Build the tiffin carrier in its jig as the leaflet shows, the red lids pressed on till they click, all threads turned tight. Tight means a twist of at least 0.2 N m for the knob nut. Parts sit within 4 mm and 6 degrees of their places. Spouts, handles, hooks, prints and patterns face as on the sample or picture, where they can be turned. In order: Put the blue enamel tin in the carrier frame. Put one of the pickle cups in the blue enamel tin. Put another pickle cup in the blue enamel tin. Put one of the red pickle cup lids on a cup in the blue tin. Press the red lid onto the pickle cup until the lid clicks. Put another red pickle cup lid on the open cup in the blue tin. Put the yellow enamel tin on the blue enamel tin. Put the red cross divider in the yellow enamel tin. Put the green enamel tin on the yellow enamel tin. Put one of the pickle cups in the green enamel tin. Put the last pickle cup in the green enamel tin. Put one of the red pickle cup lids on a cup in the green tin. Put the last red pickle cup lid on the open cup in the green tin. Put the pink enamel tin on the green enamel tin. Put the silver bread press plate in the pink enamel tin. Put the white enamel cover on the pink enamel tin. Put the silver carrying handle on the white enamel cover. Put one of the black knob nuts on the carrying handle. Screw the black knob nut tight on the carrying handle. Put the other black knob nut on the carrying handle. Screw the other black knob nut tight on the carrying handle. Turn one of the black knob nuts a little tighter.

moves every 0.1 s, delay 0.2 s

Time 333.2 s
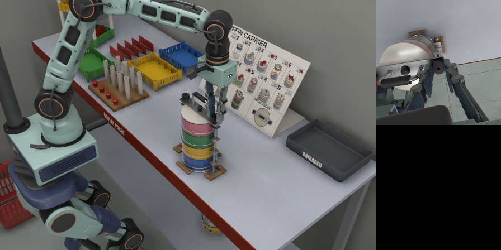C539 R520690498501600500569499428024e435612522

R499503503
R499504502
R500504502
hold
R500504501
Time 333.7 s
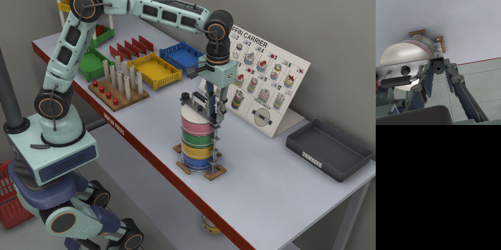C539 R521691499500600500569500428024e435612522

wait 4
R501504501
R503504502
R503504503
R504504503
R505504503
R505504503
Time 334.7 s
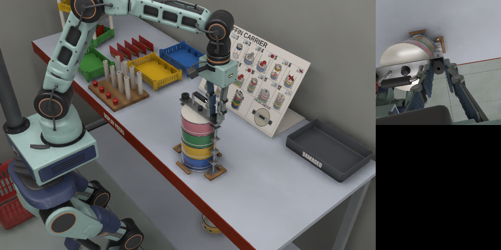C539 R521691499500600500569500428024e436613522

hold
R504504502
R504504501
hold
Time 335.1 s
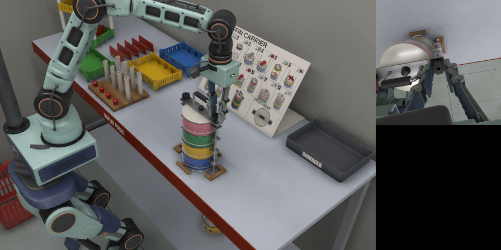C539 R522691499499600499569500428024e437613522

R504504500
R504504499
R503504498
R503503497
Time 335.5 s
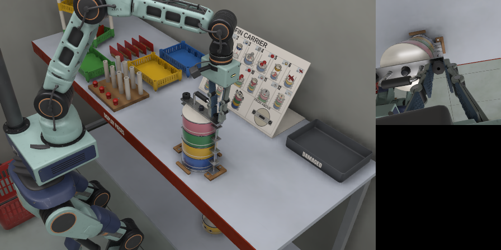C539 R522691499499600500569501428024e438614522

R502504496
R502504495
R502504494
R502503494
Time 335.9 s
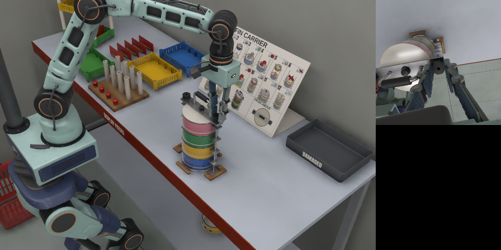C539 R522691498499600500569501428024e438614522

R502504494
R501504495
R500503495
R500504494
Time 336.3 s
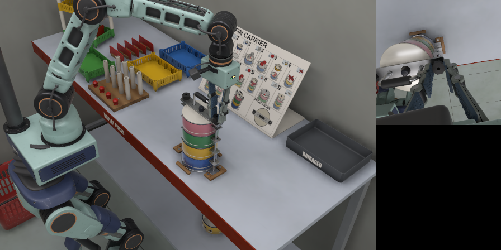C539 R522691498499600501569502428024e438614521

R499504494
R499503495
R499504495
R499504496
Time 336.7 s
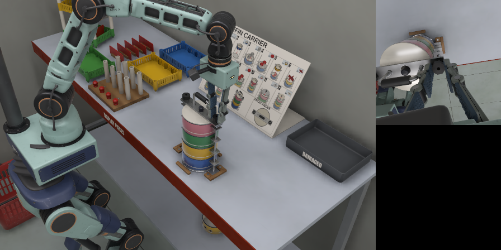C539 R521691497500600501569501428024e437613521

R499504496
R499504497
R498504498
R497504498
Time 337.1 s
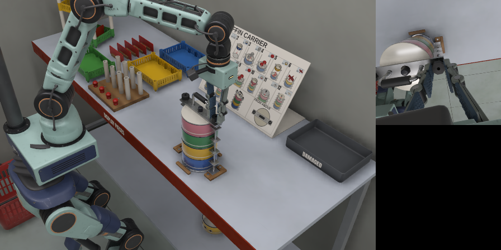C539 R521691497500600501569500428024e436613521

R497504499
R496504500
R496504500
R496504500
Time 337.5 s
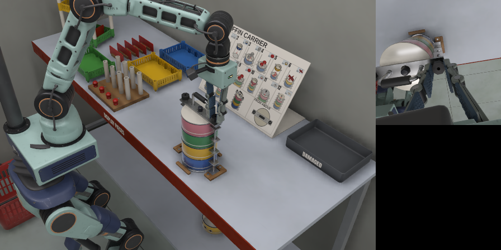C539 R521691498501600500569500428024e435612521

R496504501
R495504502
R496504502
R496504503
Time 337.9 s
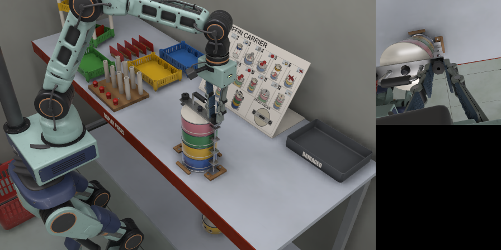C539 R520690498501600499569499428024e435612522

R497504504
R497504505
R498504506
R499504506
R498504504
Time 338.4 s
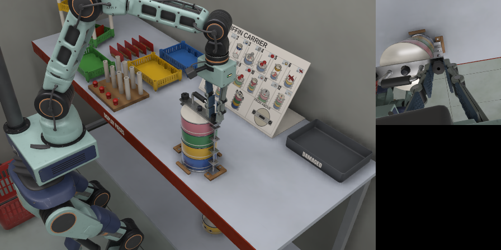C539 R520690498501600499569499428024e435612522

R498504502
R499504501
hold
hold
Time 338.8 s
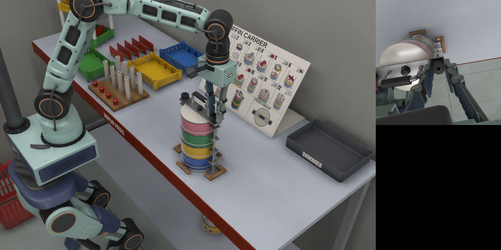C539 R520691499500600499569500428024e435612522

R500504501
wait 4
R501504502
R502504502
R503504503
R504504503
R505504503
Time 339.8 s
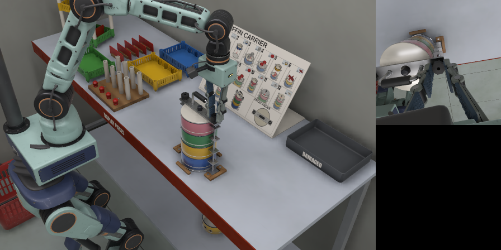C539 R520691499500600499569500428024e436613522

R505504503
R505504503
R505504503
R505504502
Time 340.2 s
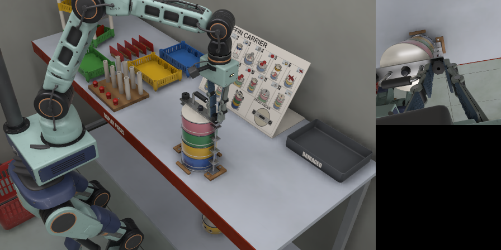C539 R521691499499600499569500428024e437613522

R504504501
hold
R504504501
R504503499
R504504498
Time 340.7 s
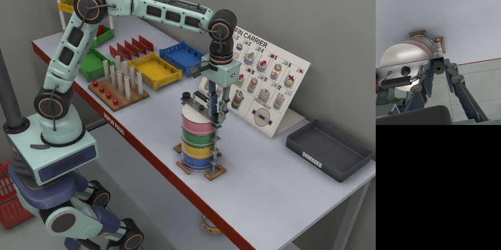C539 R522691499499600499569501428024e438614522

R503504497
R503504496
R503503495
R503504494
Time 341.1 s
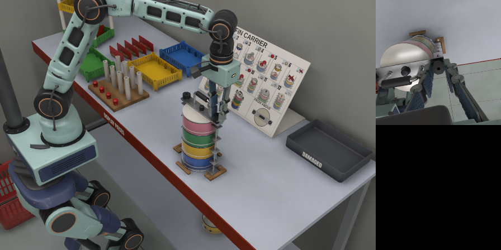C539 R522691499499600500569501428024e438614522

R502504494
R502504494
R502504494
R502504495
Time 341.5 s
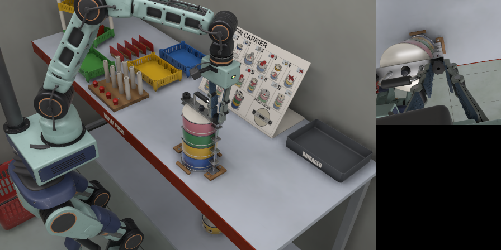C539 R522691498499600501569502428024e438614521

R501504495
R500503495
R500504495
R499504495
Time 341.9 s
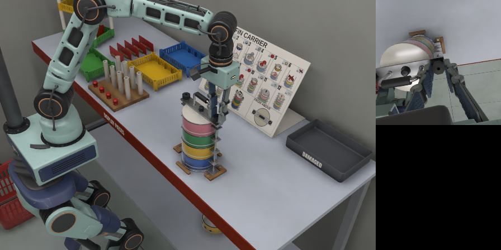C539 R522691498499600502569502428024e438614521

R499503495
R498504496
hold
R500504497
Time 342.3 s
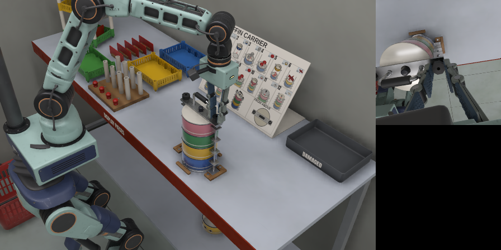C539 R521691497500600501569501428024e436613521

R500504498
R499504498
R499504498
R499504499
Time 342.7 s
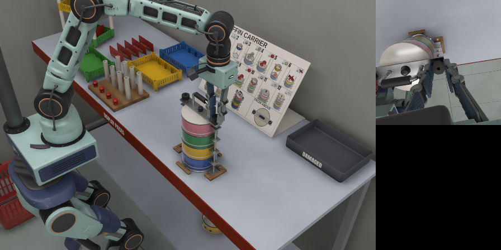C539 R521691498500600501569500428024e436613521

R498504500
R499504500
R500504499
R499504498
